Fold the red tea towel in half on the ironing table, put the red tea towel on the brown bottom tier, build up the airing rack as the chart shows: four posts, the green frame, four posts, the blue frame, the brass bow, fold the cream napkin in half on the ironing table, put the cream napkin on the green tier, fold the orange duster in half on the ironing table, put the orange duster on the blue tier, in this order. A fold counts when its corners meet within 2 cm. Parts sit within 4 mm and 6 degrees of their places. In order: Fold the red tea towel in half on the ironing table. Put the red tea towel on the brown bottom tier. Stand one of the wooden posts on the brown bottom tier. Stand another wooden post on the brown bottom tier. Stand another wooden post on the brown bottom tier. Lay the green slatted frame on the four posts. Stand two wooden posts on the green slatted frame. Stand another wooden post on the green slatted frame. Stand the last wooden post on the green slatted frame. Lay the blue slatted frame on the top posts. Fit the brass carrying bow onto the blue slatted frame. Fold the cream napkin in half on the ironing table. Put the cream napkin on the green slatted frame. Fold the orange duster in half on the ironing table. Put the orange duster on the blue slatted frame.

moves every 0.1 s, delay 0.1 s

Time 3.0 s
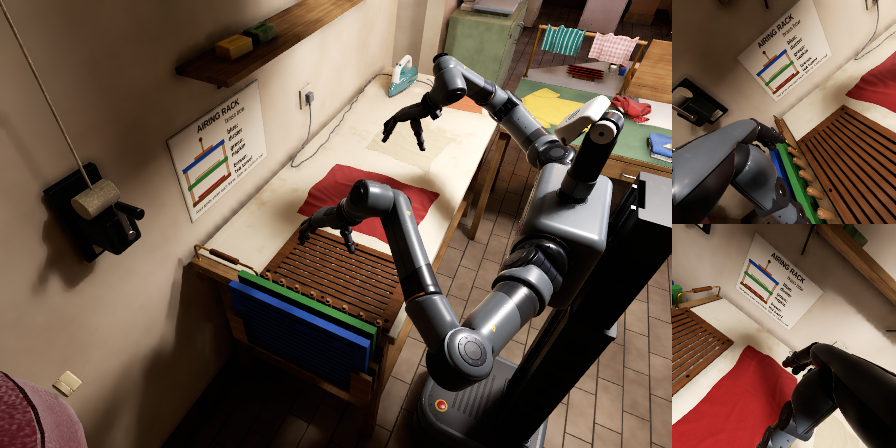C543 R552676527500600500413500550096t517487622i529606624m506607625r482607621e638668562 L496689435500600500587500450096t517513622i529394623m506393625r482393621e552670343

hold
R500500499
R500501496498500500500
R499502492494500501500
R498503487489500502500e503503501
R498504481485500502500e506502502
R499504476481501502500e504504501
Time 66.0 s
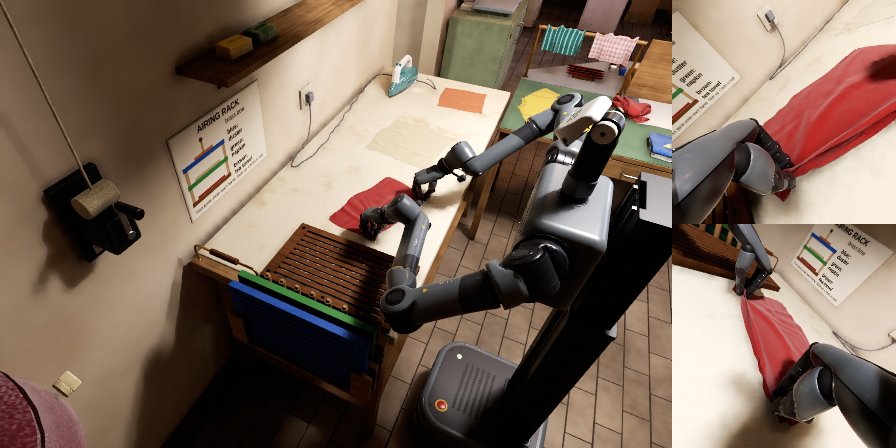C543 R581753553495600501400495507000t516534625i524549624m506549626r487547621e687667557 L533753508496600504570506429000t516464625i524449625m506451625r487452621e539711398

Rt503522492i499490496m500494496 Lt505466485i498519491m500511494
Rt504532487i499484493m500491495 Lt505467485
Rt505535484i499482491m500490494
hold
hold
Rt505534485
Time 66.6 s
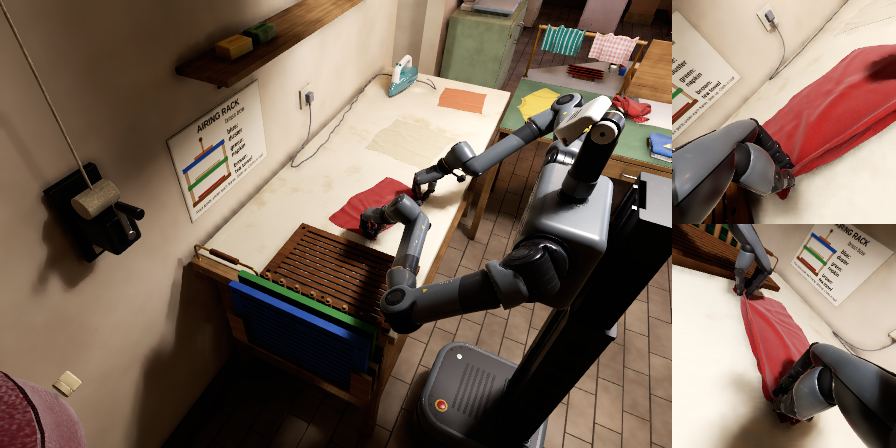C543 R581753553495600501400495507000t516537625i524549625m506549625r487547621e687668557 L533753508496600504570506429000t516462624i524449625m506451625r487452621e539711398

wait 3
R499498501 L498499501
R499492502 L498494501499499499500
R498485502500500499500 L497486502
R498480502 L498480503499500499500
R497478502500500499500 L497479503
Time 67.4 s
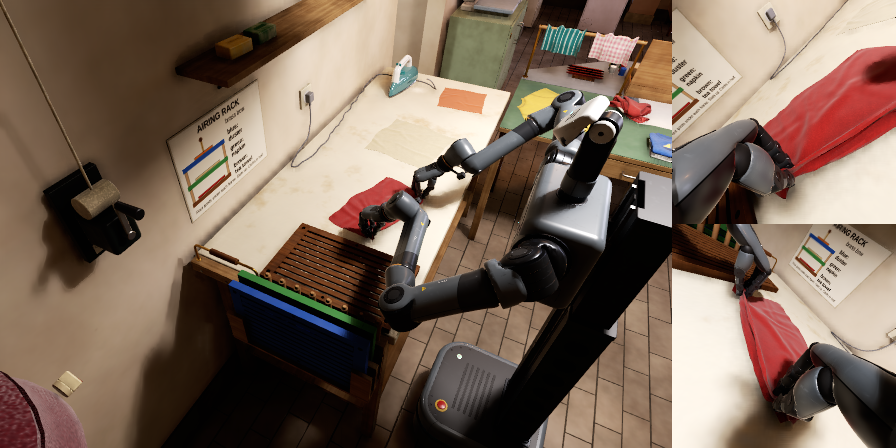C543 R580749554496600500400496507000t516537625i524550625m506549625r487547621e687662556 L532749509497600503570504429000t516462624i524449625m506451625r487452621e538709400

R496478503 L497480503
R495479505500500499500 L495480505499501499500
R494480505 L494480506
R493480506500500499500 L494479506
R493480505500500499500 L494480505499500500500e495487507
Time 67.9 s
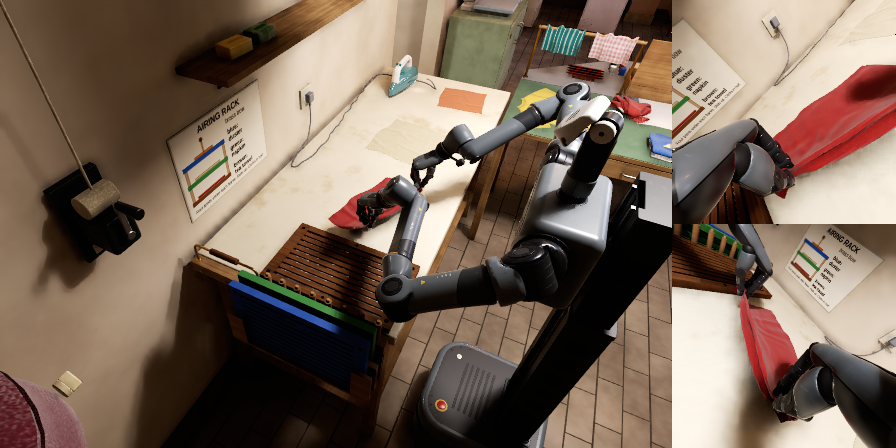C543 R577737556497600500400497508000t516537625i524550625m506549625r487547621e687657555 L530738512499600502570502428000t516462624i524449625m506451625r487452621e536704403

R493481505500500499500 L493480506
R493481505500500499500 L492481506499500499500
R494481504500500499500 L492481506
R495481504500500499500 L492480506500501499500
R497481502500500499500 L493480505
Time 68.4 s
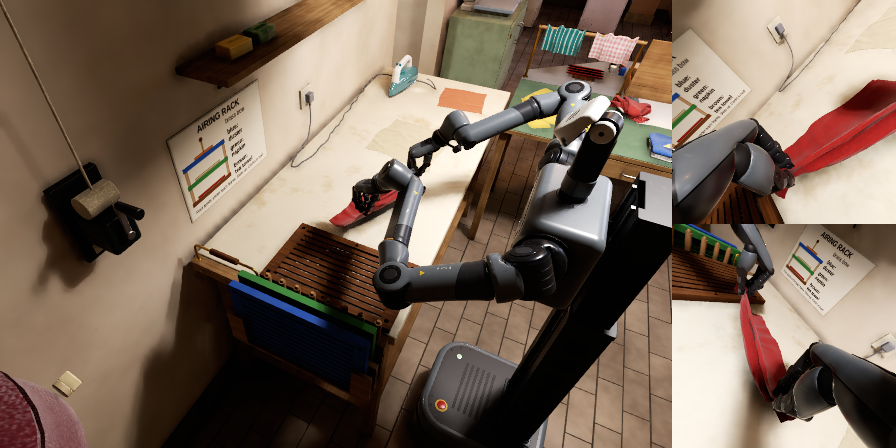C543 R574728559499600500400499508000t516537625i524550625m506549625r487547621e686656555 L526728515500600500570501428000t516462624i524449625m506451625r487452621e534698407

R498480501 L493480504500501500500
R499480500 L492480504500502500500
R499480499 L492480503500503500500
R498480498 L492480503500503500500
R498480497 L492480502500503500500
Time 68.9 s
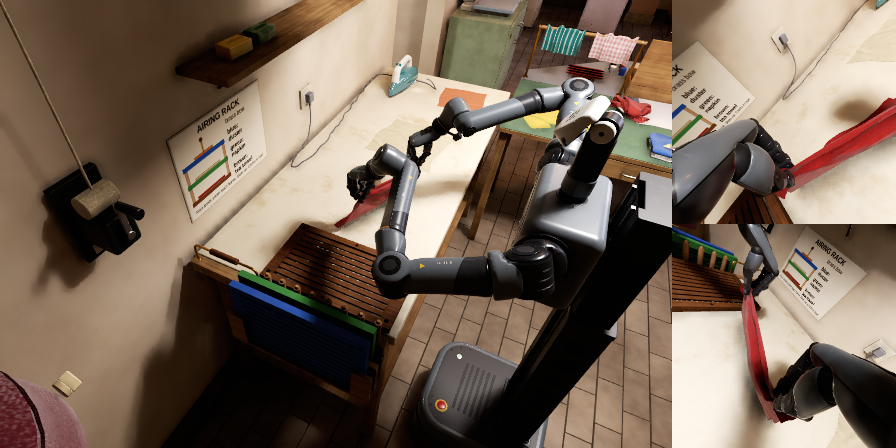C543 R573717559500600500400500508000t516537625i524550625m506549625r487547621e686653554 L522717517500600500567500426000t516462624i524449625m506451625r487452621e533693410

R498480496 L492480502500503500500
R497480496 L491480502500502500500
R497480495 L491480502500502500500e498486503
R497480494 L491480502500503500500
R496480493 L491480501500503501500
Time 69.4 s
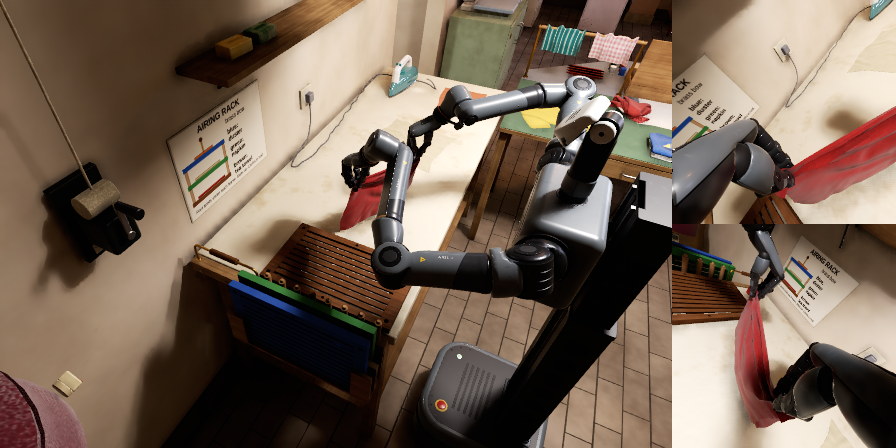C543 R571706557500600500400500508000t516537625i524550625m506549625r487547621e686652554 L518706519500600500563500422000t516462624i524449625m506451625r487452621e532687413

R496481493 L492480500500503500500
R497483494 L492482500500502500500
R497484494 L493485501500502500500
R498488496 L495488501
R498492497 L497492500501501500500
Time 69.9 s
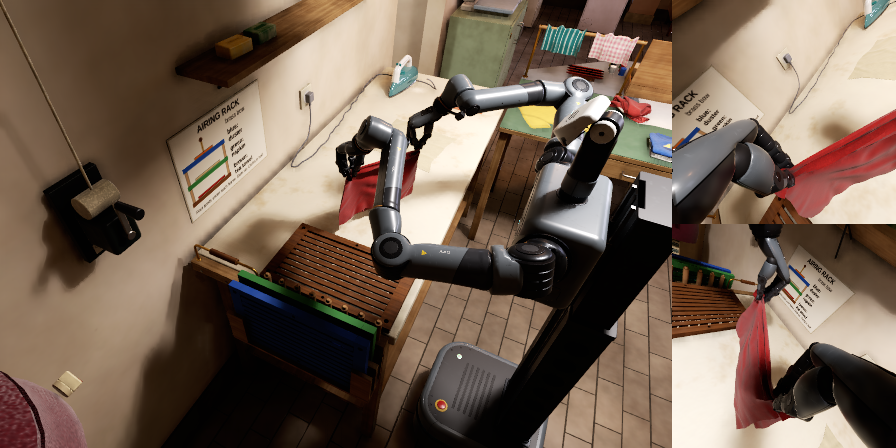C543 R569696554500600500400500508000t516537625i524550625m506549625r487547621e684654555 L514696519500600500559500419000t516462624i524449625m506451625r487452621e532681415

L498497499
R500499499 L499499499
hold
hold
hold
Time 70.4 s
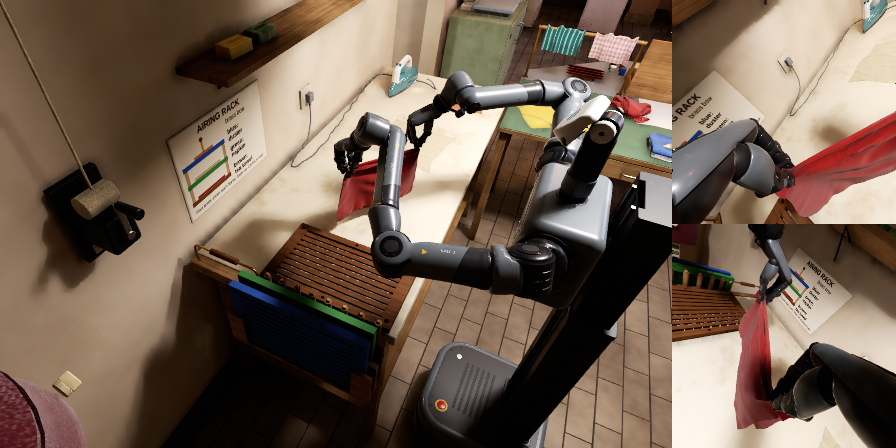C543 R569694553500600500400500508000t516537625i524550625m506549625r487547621e683655556 L513694519500600500558500419000t516462624i524449625m506451625r487452621e532680415

hold
hold
hold
hold
hold
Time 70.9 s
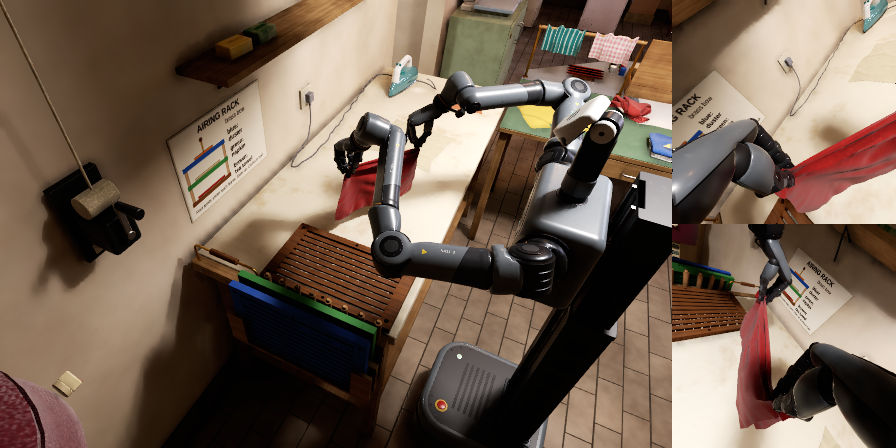C543 R569694553500600500400500508000t516537625i524550625m506549625r487547621e683655556 L513694519500600500558500419000t516462624i524449625m506451625r487452621e532680415

hold
hold
hold
hold
hold
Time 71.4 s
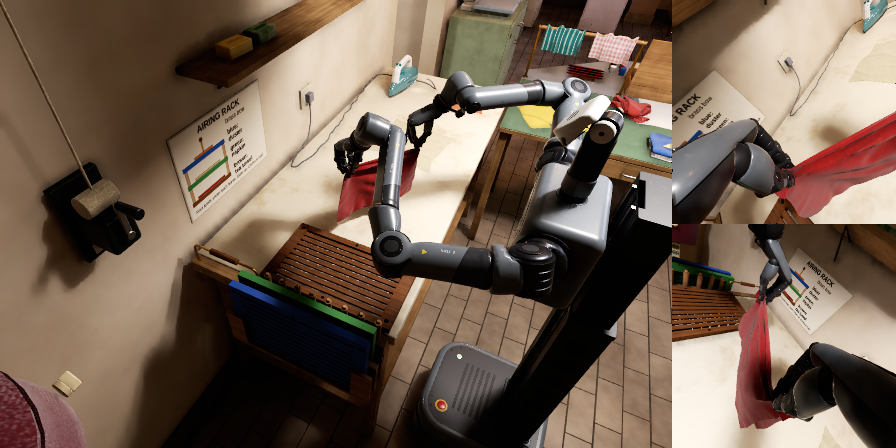C543 R569694553500600500400500508000t516537625i524550625m506549625r487547621e683655556 L513694519500600500558500419000t516462624i524449625m506451625r487452621e532680415

hold
hold
hold
hold
hold
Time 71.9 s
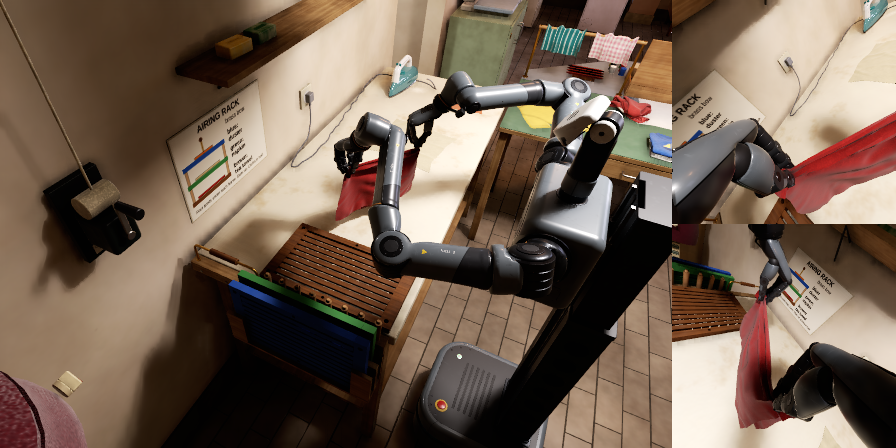C543 R569694553500600500400500508000t516537625i524550625m506549625r487547621e683655556 L513694519500600500558500419000t516462624i524449625m506451625r487452621e532680415

hold
hold
hold
R499499493 L496499497
R498498485500499499500 L492498494499501500500
R497498477 L489497491499502500500
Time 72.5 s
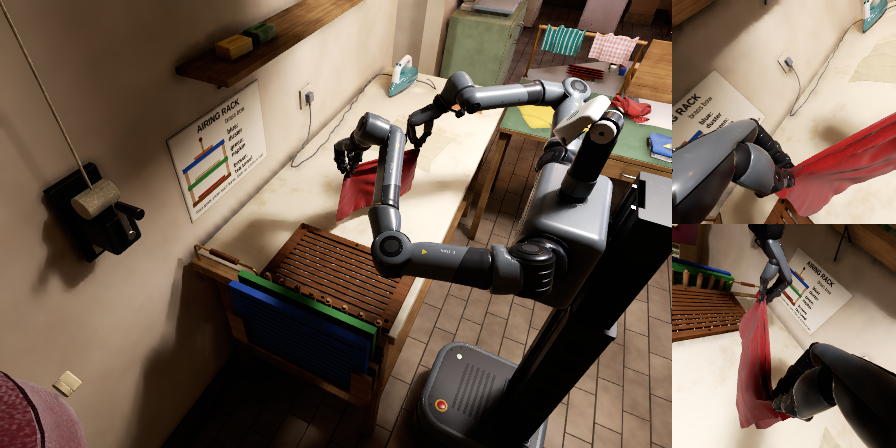C543 R569694552500600500400500508000t516537625i524550625m506549625r487547621e683655556 L512694519500600500558500419000t516462624i524449625m506451625r487452621e531680414

R496498471 L486497489500502500500
R495498470 L486497488500502500500
R495498470 L486498488500503500500
R494498470 L486498489
R494498470 L486497488500502500500
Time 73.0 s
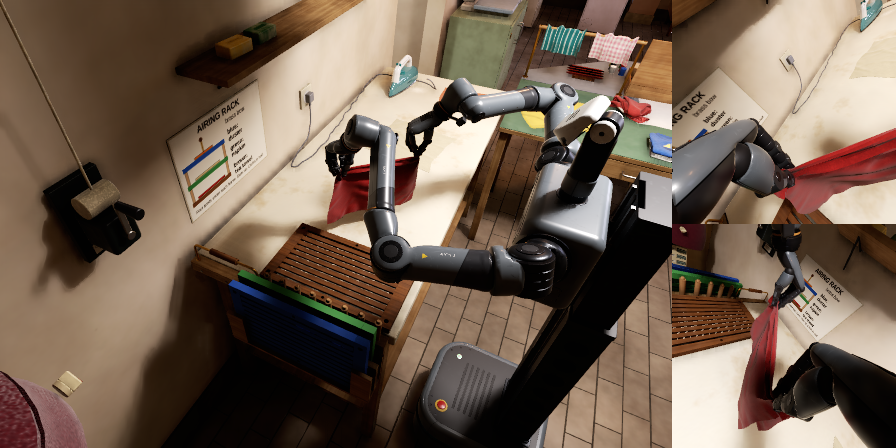C543 R566693535500600500400500507000t516538625i524550625m506549625r487547621e674663561 L504693513500600500554500416000t516462624i524449625m506451625r487452621e530680409

R494498470 L487498488500503500500
R493498470 L487498488
R493499470 L487498487500502500500
R493499470 L487498488500502500500
R492499470 L487499488500502500500
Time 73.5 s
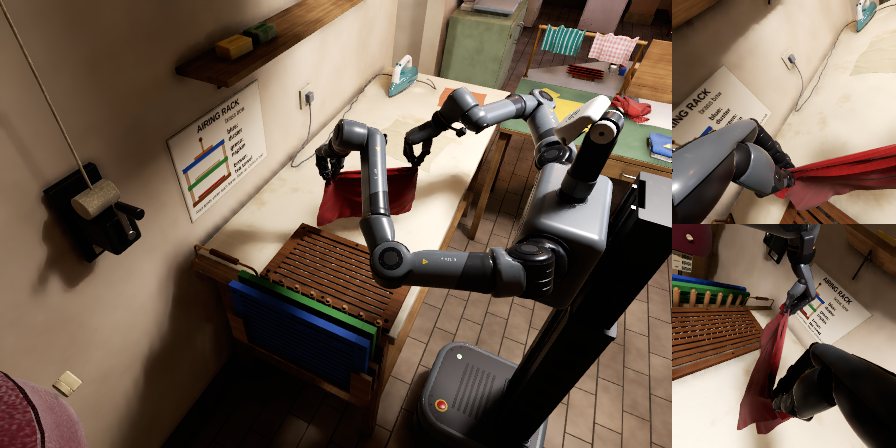C543 R562692521500600500400500507000t516538625i524550625m506549625r487547621e662668564 L498692507500600500551500414000t516462624i524449625m506451625r487452621e530680406

R492499471 L488499487500502500500
R492499471 L488498487500502500500
R492500470 L488498487500502500500e499495490
R491500470 L488499487500503500500e499495490
R491500471 L488499486e500500491
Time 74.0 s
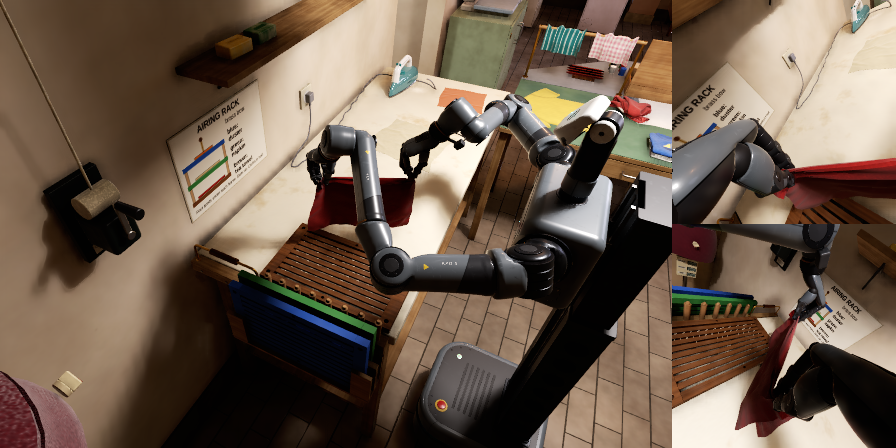C543 R556691503500600500400500507000t516538624i524551625m506550625r487547621e640672563 L491691500500600500547500412000t516462624i524449625m506451625r487452621e529679400

R491500471 L488500486500502501500
R491500471 L488500487500502500500
R490501471 L488499486500502500500
R490501470 L489499486500502500500
R490501470 L489500486500502500500
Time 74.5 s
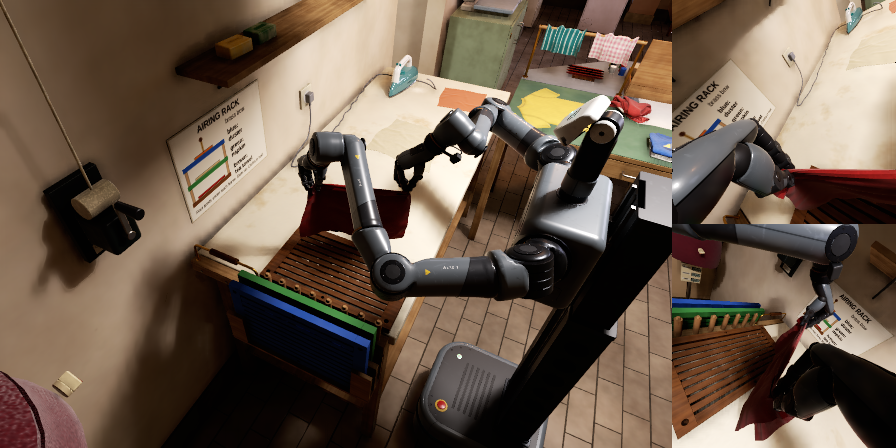C543 R550691489500600500400500508000t516538624i524551625m506550626r487547621e626671558 L486691494500600500543500410000t516462624i524449625m506451625r487452621e529679397

R490501470e474494485 L488500485500502500500
R490501471 L488500485500502500500
R490502471 L489500485500503501500
R490502471 L489500485
R489502471 L489500485500502500500
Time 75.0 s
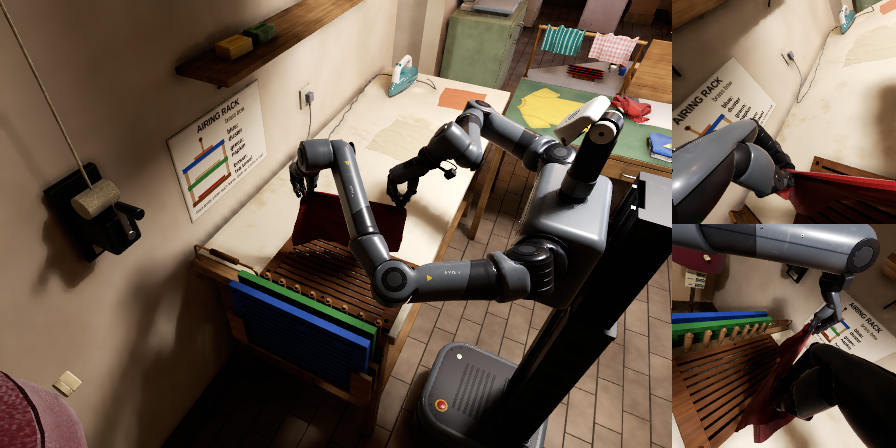C543 R544691473500600500400500508000t516539624i524551625m506550626r487547621e610669549 L480691486500600500539500408000t516462624i524449625m506451625r487452621e529680392

R489502471 L489501485500502500500
R489502471 L489501485500502500500
R489503471 L489501485500502500500
R489503471 L489501485500502500500
R489503471 L489501484500502500500
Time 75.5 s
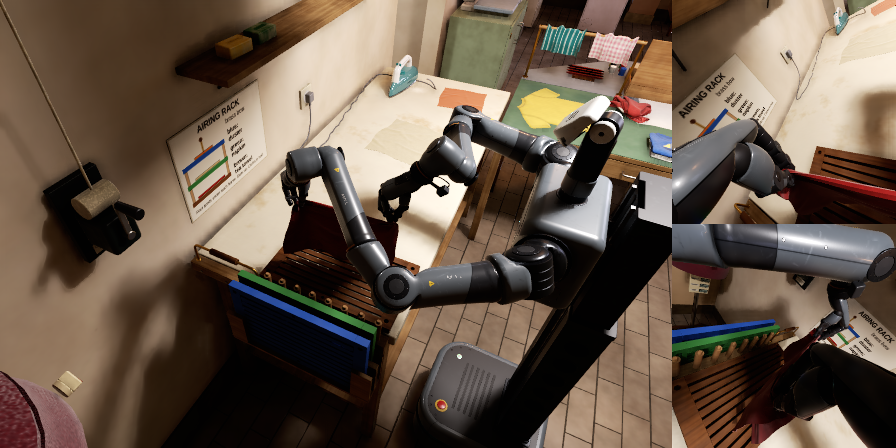C543 R536692457500600500400500508000t516539624i524551625m506550626r487547621e596667534 L474692477500600500535499406000t516462624i524450625m506451625r487452621e530680388

R489503471 L489501484500502501500
R489503471 L489501484500502501500
R489503470e488493476 L489502484500503500500
R489504470e488494473 L489502484
R489504471e489497473 L489501484501502500500
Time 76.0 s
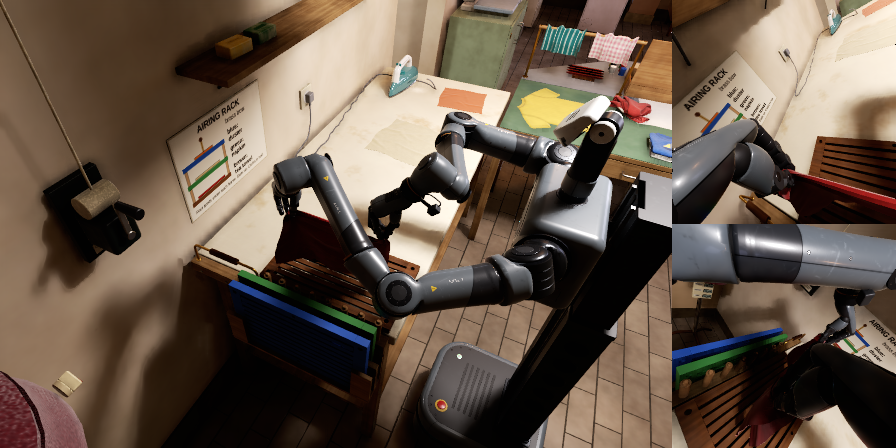C543 R528693442500600500400500508000t516539624i524552625m506550626r487547621e589664520 L469694468500600499530499405000t516462624i524450625m506451625r487452621e530680384

R490503474 L490501485
R492503477 L492502487500502500500
R495502482 L493501491
R497502487 L495500495500501501500
R500501492 L497499499
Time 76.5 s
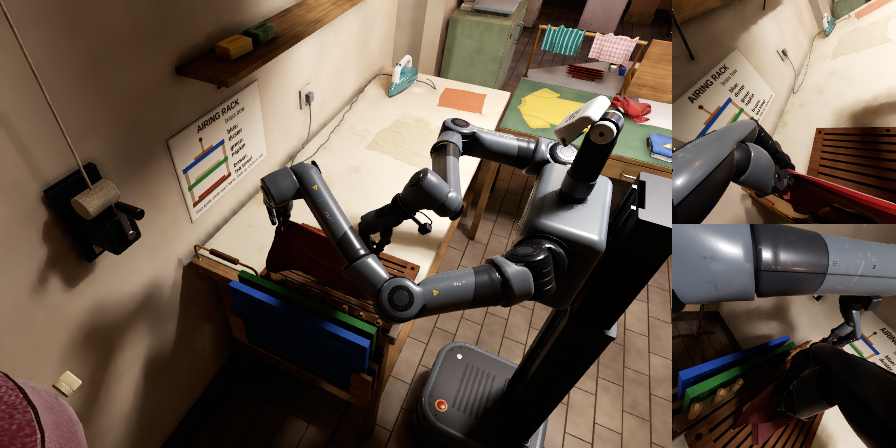C543 R522695431500600500400500508000t516539624i524552625m506550626r487547621e585663510 L465695460500600500527500404000t516462624i524450625m506451625r487452621e531680382

hold
hold
hold
R502501498 L499500502
R502505498500499499500 L499503502
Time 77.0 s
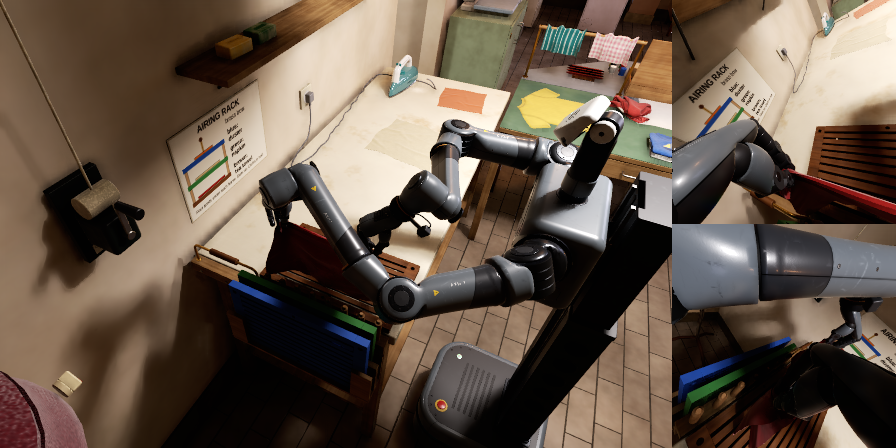C543 R522695430499600500400499508000t516539624i524552625m506550626r487547621e585663510 L465695460500600499527499404000t516462624i524450625m506451625r487452621e531680382

R503509498500500499500 L499507502
R504514499 L499512503500501500500
R504517500499501499500 L500516504500502500500e501504499
R504518501499502499500 L500517505
R505518501500502499500 L501516506501502501500
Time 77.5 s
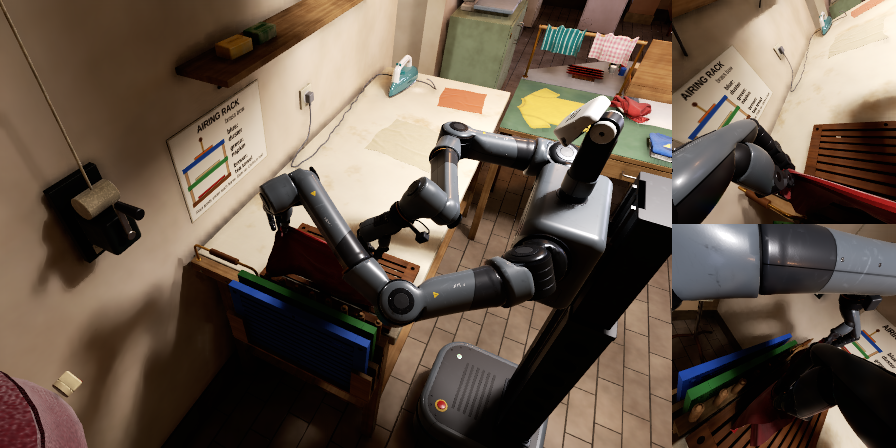C543 R522700431500600500401500511000t516539624i524552625m506550626r487547621e585666510 L465700460500600499525499403000t516462624i524450625m506451625r487452621e531682381

R506518503500502499500 L502516507501503501500
R506517505499503499500 L503515508500503500500
R507516506499503499500 L503514510500503500500
R507515508499503500500 L504514512500504500500
R508515509500504500500 L505514513500504500500
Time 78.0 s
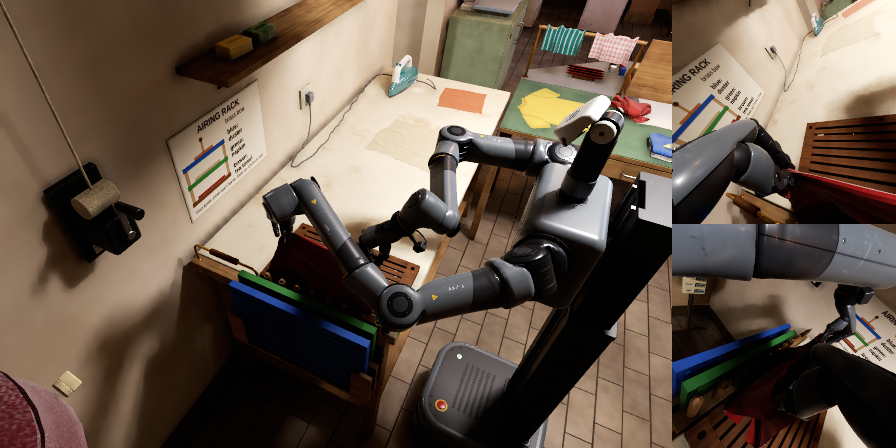C543 R524709433500600500402500517000t516539624i524552625m506550626r487547621e585670513 L466709463500600499521499402000t516462624i524450625m506451625r487452621e531686382

R508514509500504499500e502504508 L505513513501504500500
R508514510499504499500e502503510 L505512513501504501500
R509513511499504499500e503506510 L505511513500504501500
R509512511500505499500 L506510514500505500500
R508512511500505499500 L506510515500505500500
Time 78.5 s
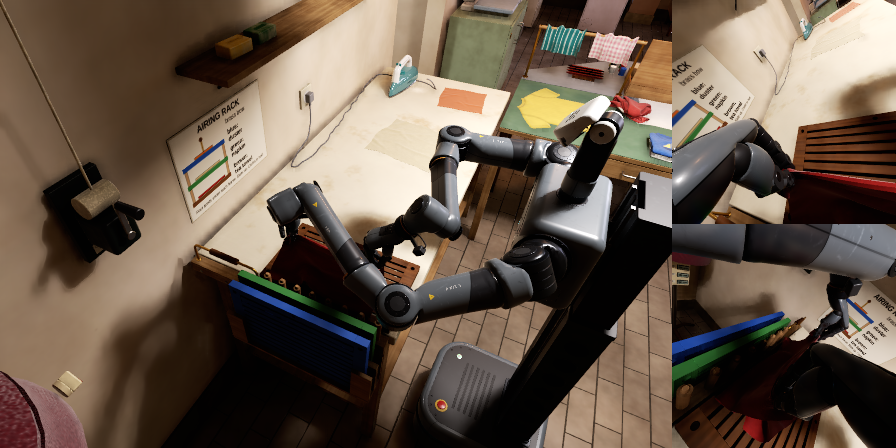C543 R527717440499600500404499527000t516539624i524552625m506550626r487547621e587674518 L470717470500600499512499401000t516462624i524450625m506451625r487452621e531690386

R508513511500505499500 L506510514500504501500
R508512511500505499500 L506510514501504501500
R508512511500506499500 L506511513501505500500
R508513511500506499500 L505512513500505500500
R508514511500507499500 L505512514500504500500
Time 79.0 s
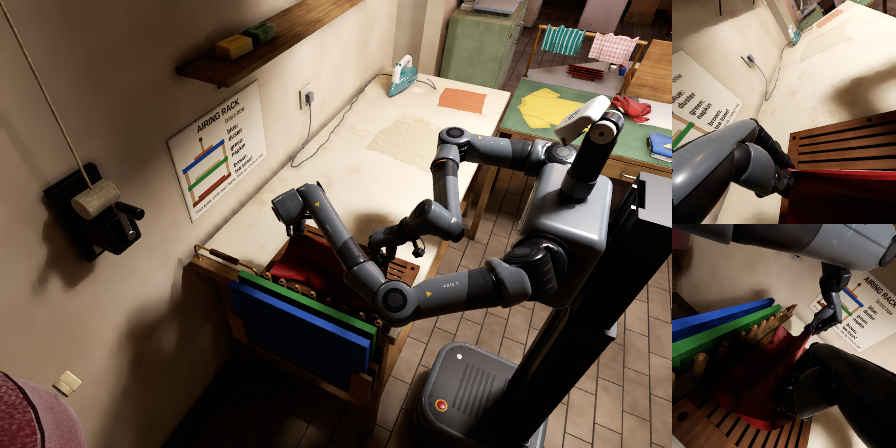C543 R531722446500600500407500537000t516539624i524552625m506550626r487547621e589676521 L473722476500600500504500400000t516462624i524450625m506451625r487452621e532692389

R507514511499508499500 L506512513500504500500
R507514511499508499500 L506512513500505501500
R507514511500509499500 L505512512501505501500
R507514511500510499500 L505512512501504500500
R507514510500510500500e502504503 L505512512500504500500
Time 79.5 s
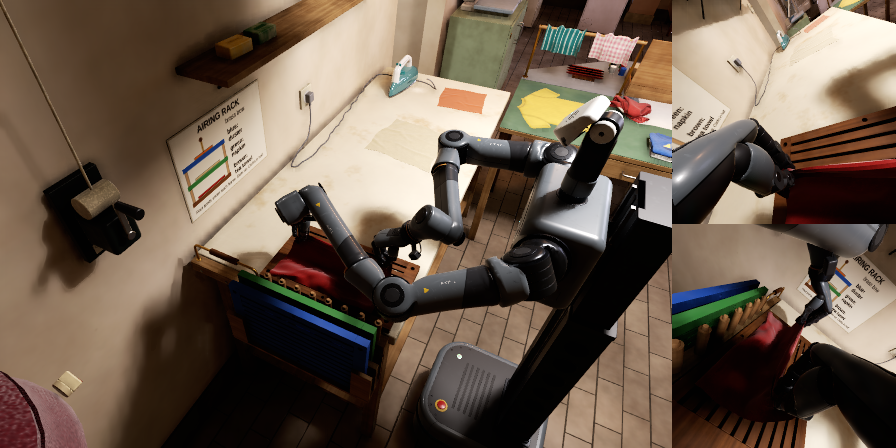C543 R534730453500600500415500553000t516539624i524552625m506550626r487547621e590682524 L477730483500600500495500400000t516462624i524450625m506451625r487452621e532695395

R507514511500510500500 L506512513500505500500
R506514511500511499500e500500500 L506512513500505500500
R506514511500512499500e499493500 L506512513500505500500
R507514511500512499500e499491500 L506512512500505501500
R507513512500511499500e499490500 L507513512500505501500
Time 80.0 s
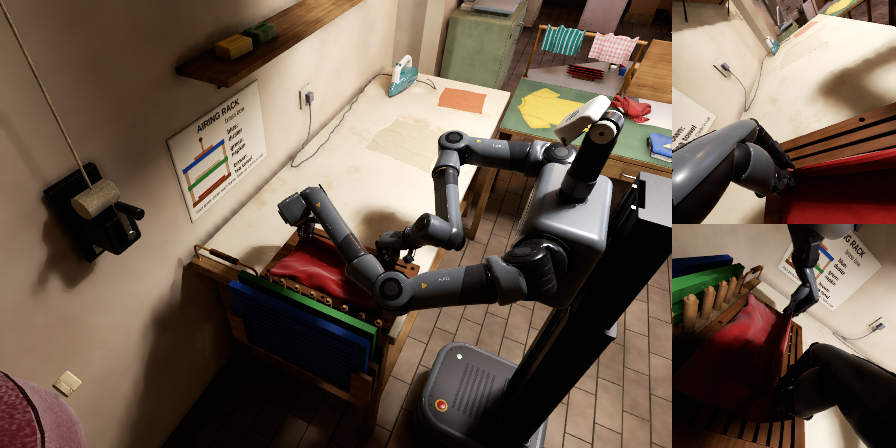C543 R537736458500600500426500568000t516539624i524552625m506550626r487547621e591681524 L479736488500600500487500401000t516462624i524450625m506451625r487452621e533696400

R507513512500511499500e499489500 L506513511500505500500
R507513512500511499500e499490500 L506512512500506500500
R506512512500511500500e500495501 L506511512500506500500
R506510510500510500500 L506509511500506500500
R505508509500509499500 L506508510500505500500
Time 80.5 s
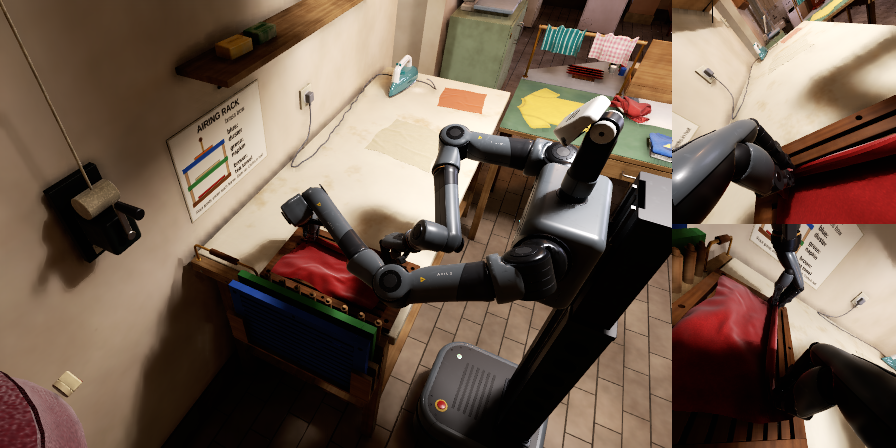C543 R541744464500600500444500583000t516540624i524552625m506550626r487547621e590677525 L483744495500600500476500403000t516462624i524450625m506451625r487452621e534698408

R504507507500506499500 L504506507500504500500
R503505505500504500500 L503505504500503500500
L501502502
hold
hold
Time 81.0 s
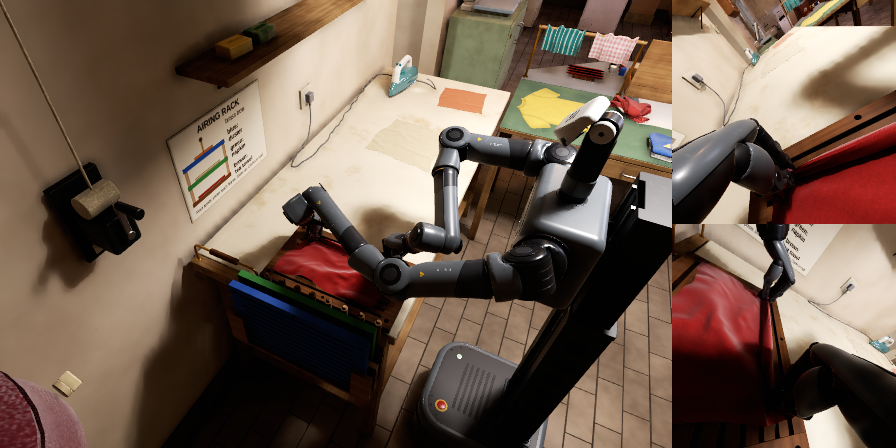C543 R543747467500600500451500587000t516540624i524552625m506550626r487547621e591679526 L485746498500600500470500405000t516462624i524450625m506451625r487452621e535698411

hold
R501500501t505530486 Lm500510495
Rt503522490i499487494m500495496r500505501 L501500501t503477490i499511495m500504496r500496500
R501500501500501500500t501502497i501505500m500510500r499513501 Lt502497497i501495500m500491499r499490500
R501500501t501486500i501516500m500515500r498523502 L502500501t501512499i502483500m500482500r498480500
R501500501t501483500i502517500m500520501r499515500 L502500501t501516500i502483500m500485500r499484500
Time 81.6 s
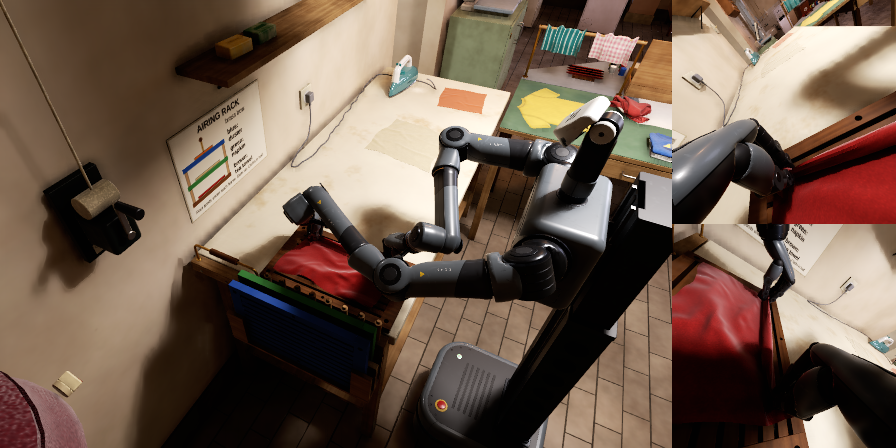C543 R543747468500600500452500588000t516540623i524554625m506554625r487555622e591679526 L485746498500600499470499404000t516461623i524447625m506446624r487446621e535698411

R502499501t500482501i501515499m500512499r499508499 L502500501t500517501i501484500m500487500r499492499
R502499501t500492500i501507499m500506499r500504498 L502500502t500508501i501493500r499494500
R501500501t500498500i500502500 L502500502501500500500t500502500
R501500501 L502500501
L501500500
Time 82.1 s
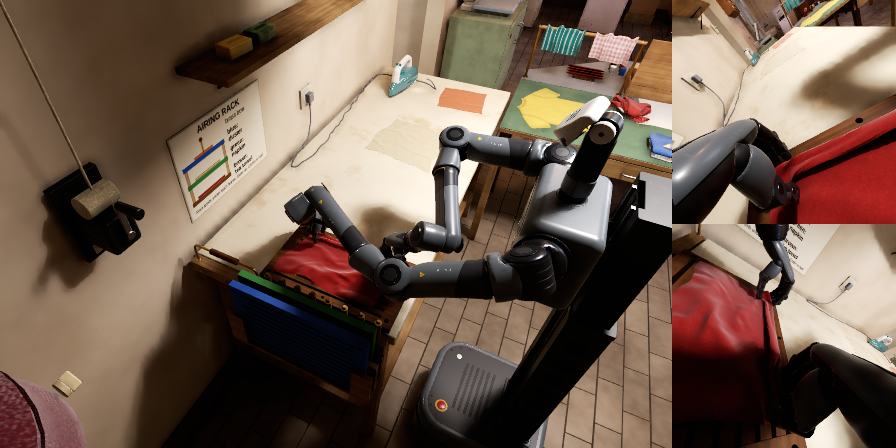C543 R544747468500600500452500588031t517523624i526571624m506570625r485569621e592679527 L486746499500600500470500405031t517477624i526430625m506430624r485431621e535699411

L501500501
R501500501
hold
L501499500
hold
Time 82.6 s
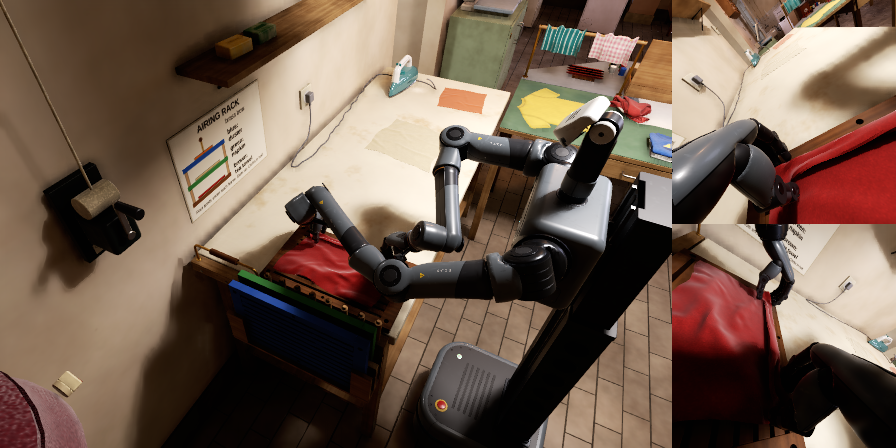C543 R544747469500600500452500588030t517523624i526570625m506570625r485570621e592679527 L487746499500600500470500404030t517476623i526430625m506430624r485430621e535699410

hold
R500494500500499500500 L500495500499500500500
R500489500499497499500 L500490500
R500484500498494499500 L500484500498500501500
R500482500497492498500 L500482500497500501500e496487501
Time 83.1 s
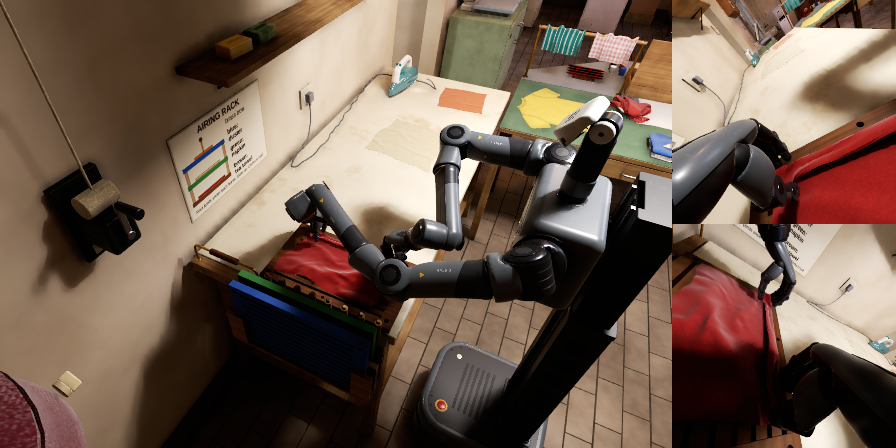C543 R544743468501600499449502586030t517523624i526570625m506570625r485570621e593677529 L487743499500600499470499404030t517476623i526430625m506430624r485430621e534697410

R499486500497490498500 L500486500496500501500
R498493500497487497500 L500493498495499501500
R497498498497486497500 L499498494496499501500
R495500495497486497500 L497500489496499501500
R493500492497487497500 L496501484496498501500
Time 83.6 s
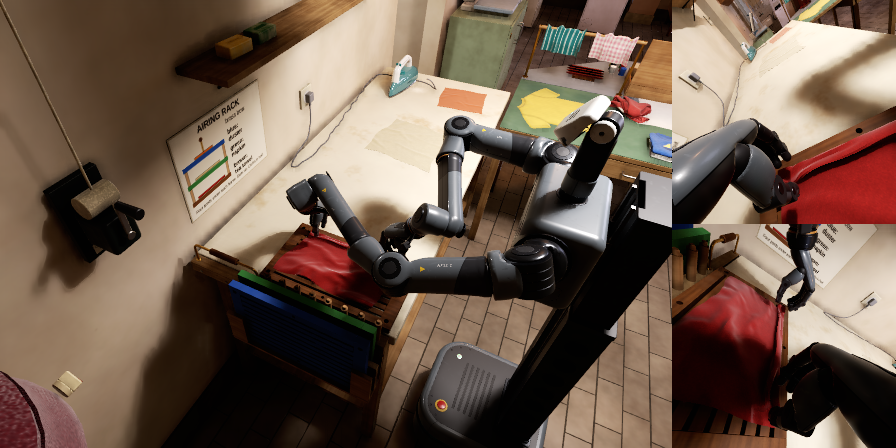C543 R543738468507600494431509572030t517523624i526570625m506570625r485570621e596674534 L486738497497600492471491405030t517476623i526430625m506430624r485430621e533694410

R493500491497487497500 L495500481497498501500
R493500491498488498500 L495500480497499501500
R492500492498490498500e498496498 L495500480497499501500
R493500492498492498500 L495500482497499500500
R494499493498493499500 L496500485498499500500
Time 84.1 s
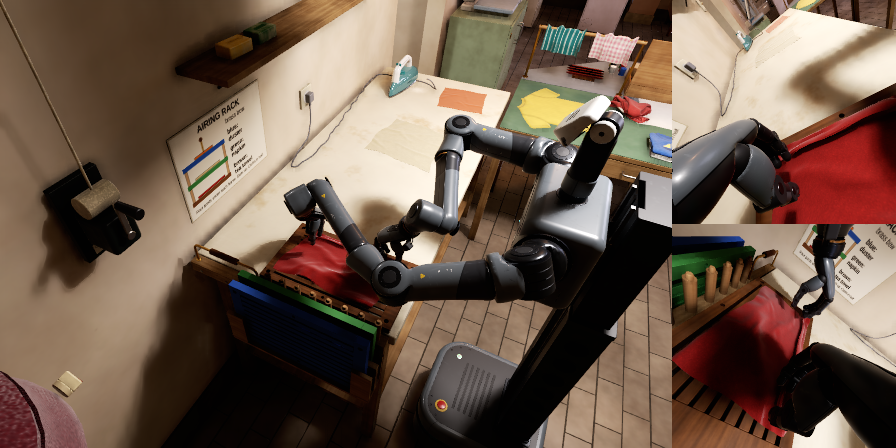C543 R539739463513599492419515556030t517523624i526570625m506570625r485570621e596673533 L484739488496599486474485404030t517476623i526430625m506430624r485430621e532694404

R495499495499495499500 L497500489
R497500497499497499500 L498499492499500500500
R499500498 L499499496499500500500
hold
hold
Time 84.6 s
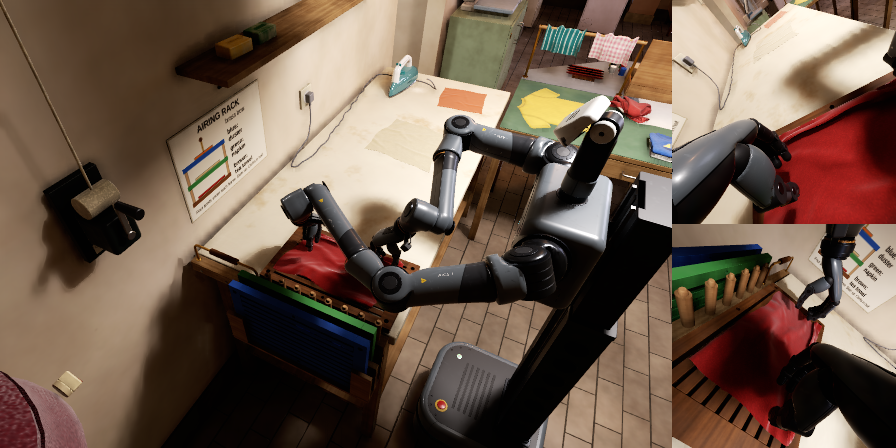C543 R537738461516598491415518549030t517523624i526570625m506570625r485570621e595673532 L482739482496599483475483405030t517476623i526430625m506430624r485430621e532694400

R500502499 L501502500
R499505498 L501504500
R498507497 L500507500
R498509496 L500509500
R498510496 L500509500
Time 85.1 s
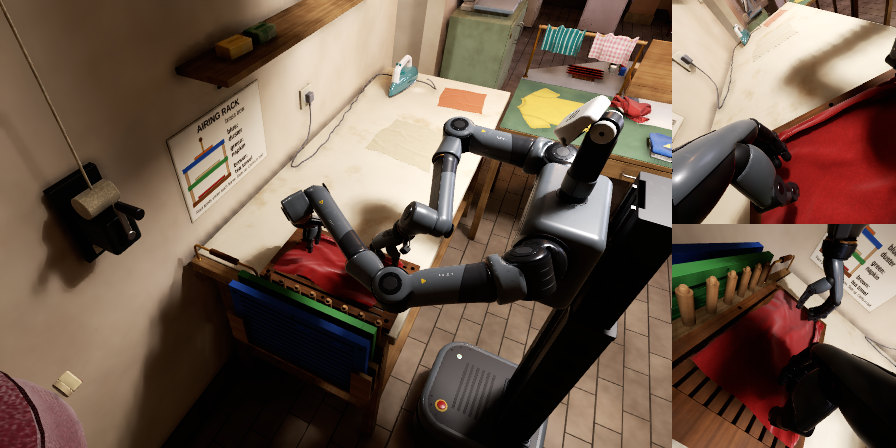C543 R537741460516598491415518549030t517523624i526570625m506570625r485570621e594674532 L482741482496599483475483405030t517476623i526430625m506430624r485430621e532695400

R498509496 L500508500
R499508496 L500508500
R499507497 L500507500
R498505498 L500505500
R499504499 L500503500
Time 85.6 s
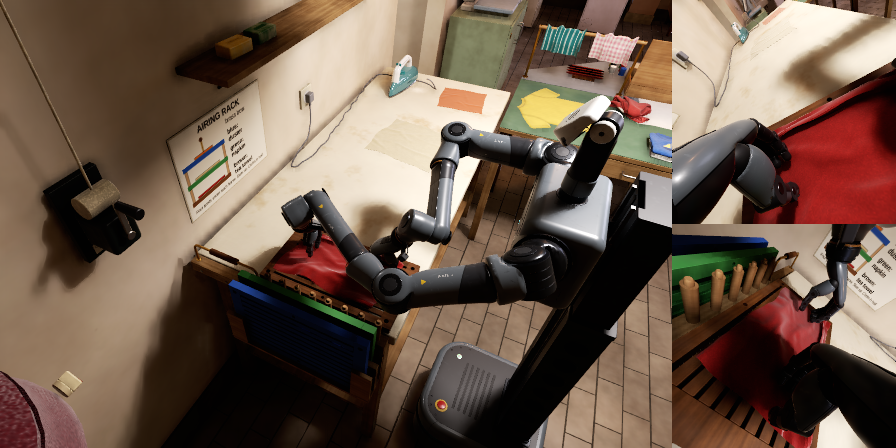C543 R535746458516598491415518549030t517523624i526570625m506570625r485570621e593677529 L482745482496599483475483405030t517476623i526430625m506430624r485430621e533697401

R500502499
hold
L501500500
hold
hold
hold
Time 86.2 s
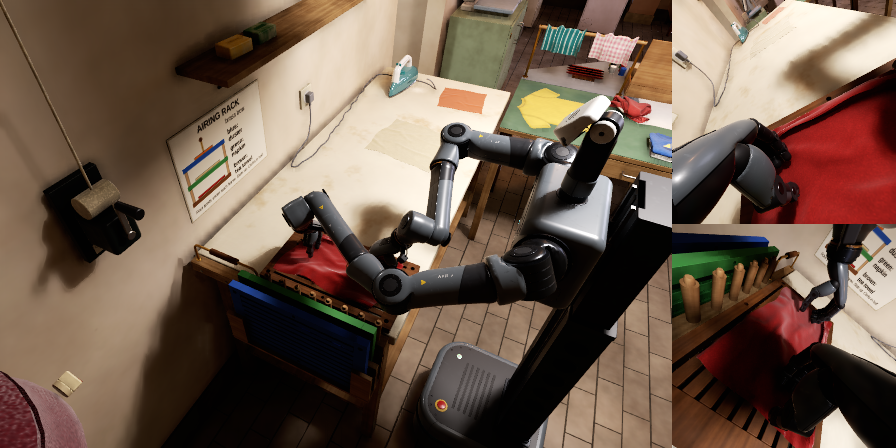C543 R535746458516598491415518549030t517523624i526570625m506570625r485570621e593677529 L482746482496599483475483405030t517476623i526430625m506430624r485430621e533697401

R500501500 L500501500
hold
R501501500 L500501500
L500501500
R500501500 L500501500
L500501499
